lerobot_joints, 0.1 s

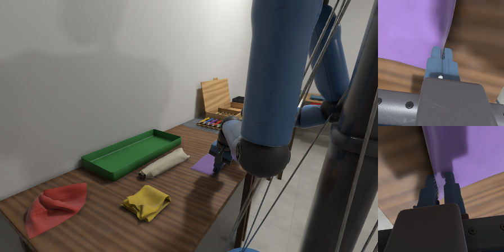R joints 12 -32 113 0 -68 -102, 281 -256 22, 24 -4 -97, 97 0 24, 13. L joints -59 -11 99 -7 -72 -31, 280 -65 23, 24 -17 -96, -97 0 -24, 4. Torso joints 765. Base. Camera -2 626 456, 50 -80 -32, -84 -54 4
{"right_j1.pos": 11.7, "right_j2.pos": -31.6, "right_j3.pos": 113.3, "right_j4.pos": 0.5, "right_j5.pos": -67.7, "right_j6.pos": -101.7, "right_grip.pos": 14, "left_j1.pos": -58.9, "left_j2.pos": -11.0, "left_j3.pos": 98.7, "left_j4.pos": -7.0, "left_j5.pos": -72.1, "left_j6.pos": -31.2, "left_grip.pos": 4, "t1.pos": 765.0, "forward.pos": 0.0, "left.pos": 0.0, "turn_left.pos": 0.0}

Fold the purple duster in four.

{"right_j1.pos": 11.3, "right_j2.pos": -31.6, "right_j3.pos": 114.0, "right_j4.pos": -0.3, "right_j5.pos": -69.2, "right_j6.pos": -101.1, "right_grip.pos": 26, "left_j1.pos": -58.6, "left_j2.pos": -10.9, "left_j3.pos": 99.5, "left_j4.pos": -6.1, "left_j5.pos": -73.5, "left_j6.pos": -31.7, "left_grip.pos": 26, "t1.pos": 765.0, "forward.pos": 0.1, "left.pos": 0.0, "turn_left.pos": 0.0}
